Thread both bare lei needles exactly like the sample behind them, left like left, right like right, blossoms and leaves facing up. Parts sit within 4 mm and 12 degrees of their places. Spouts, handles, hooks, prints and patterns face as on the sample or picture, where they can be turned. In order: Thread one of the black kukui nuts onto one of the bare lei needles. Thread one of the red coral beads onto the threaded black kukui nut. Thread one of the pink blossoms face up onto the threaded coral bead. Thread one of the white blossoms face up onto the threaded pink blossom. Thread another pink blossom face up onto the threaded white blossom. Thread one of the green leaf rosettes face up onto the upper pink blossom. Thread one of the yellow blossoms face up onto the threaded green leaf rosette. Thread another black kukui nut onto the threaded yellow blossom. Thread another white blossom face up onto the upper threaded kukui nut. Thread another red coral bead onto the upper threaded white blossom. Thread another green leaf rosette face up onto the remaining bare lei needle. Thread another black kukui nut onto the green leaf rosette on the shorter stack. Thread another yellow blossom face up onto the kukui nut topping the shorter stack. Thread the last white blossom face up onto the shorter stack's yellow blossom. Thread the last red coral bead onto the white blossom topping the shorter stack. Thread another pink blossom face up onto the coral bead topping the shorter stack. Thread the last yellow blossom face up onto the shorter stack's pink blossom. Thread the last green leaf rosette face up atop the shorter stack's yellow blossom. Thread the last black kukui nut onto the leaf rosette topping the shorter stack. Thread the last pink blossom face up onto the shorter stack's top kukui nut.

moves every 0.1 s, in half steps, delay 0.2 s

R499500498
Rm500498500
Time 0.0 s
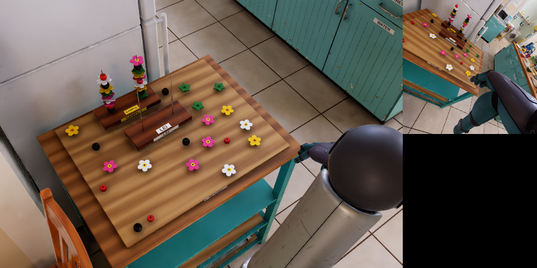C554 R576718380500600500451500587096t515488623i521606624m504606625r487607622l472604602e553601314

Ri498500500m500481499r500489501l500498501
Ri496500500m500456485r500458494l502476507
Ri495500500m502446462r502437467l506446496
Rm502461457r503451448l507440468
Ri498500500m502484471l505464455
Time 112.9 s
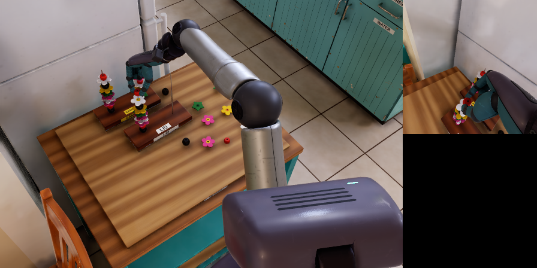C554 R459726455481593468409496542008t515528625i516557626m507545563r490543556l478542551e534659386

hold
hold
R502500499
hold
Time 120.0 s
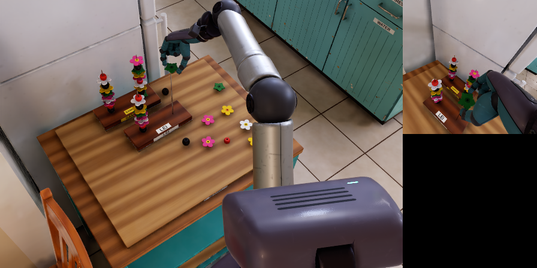C554 R484718473476593471418497557024t515519624i515572625m506545564r490542558l478542552e541661390

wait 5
R502500499
hold
hold
R503498498
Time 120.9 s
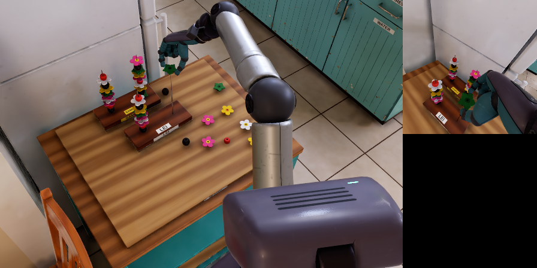C554 R483719473476593471418497557024t515519624i515572625m506545564r490542558l478542552e541661390

R503498498
R503500498
R503506498
R503510498
R501514497
R501512497
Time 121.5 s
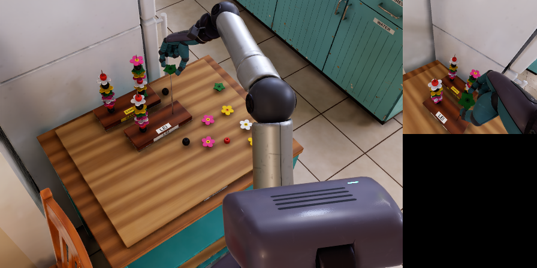C554 R484720473476593471418497557024t515519624i515572625m506545564r490542558l478542552e541661390

hold
hold
hold
hold
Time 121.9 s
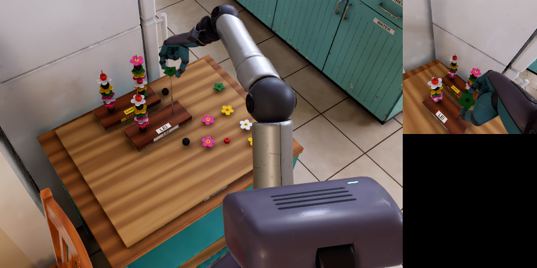C554 R484722473476593471418497557024t515519624i515572625m506545564r490542558l478542552e542661391

R502522499
R502548499
R502584499
R501608497
R501622497
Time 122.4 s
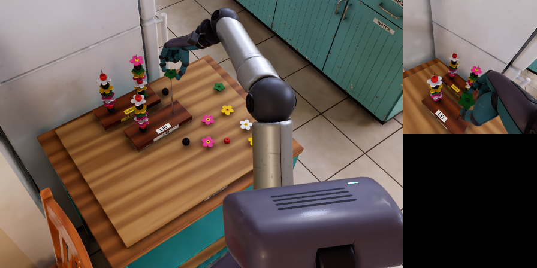C554 R484727474476593471418497557024t515519624i515572625m506545564r490542558l478542552e542662392

R501630497
R501630497t499507499r500501499
R502630499
R503622498e498546539
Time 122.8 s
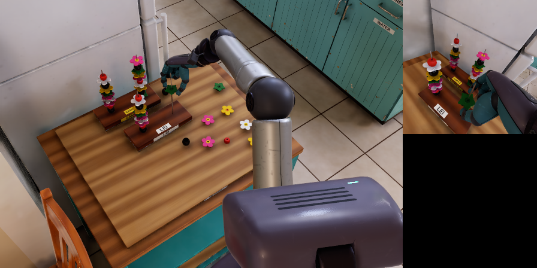C554 R484747473476592471418497557024t514519624i515572625m506545564r490542558l478542552e543668397

R501610497
R501586497
R501562497
R501536497
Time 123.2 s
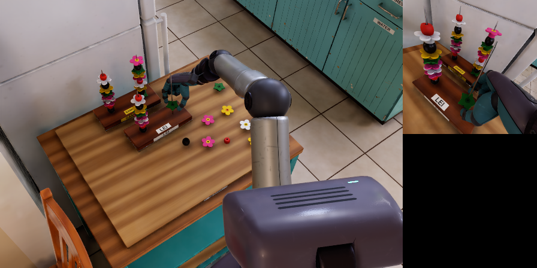C554 R484765474476593471418497557024t514519624i515572625m506545564r490543557l478542552e543674403

hold
hold
hold
hold
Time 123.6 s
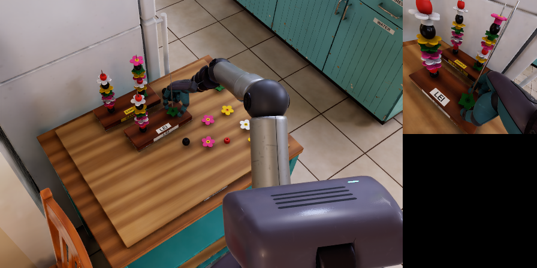C554 R484770473476593471418497557024t514519624i515572625m506545564r490543557l478542552e543677404

R502498499t501505499i501494499
R502496499t500502500i500498500
R504492502t500499500i500501500
R507488507500502500500t500497500i500503500
R512476523500504500500t500495500i500505500
R512466542500508500500t500493500i500508500m500499504r500500502l500500502
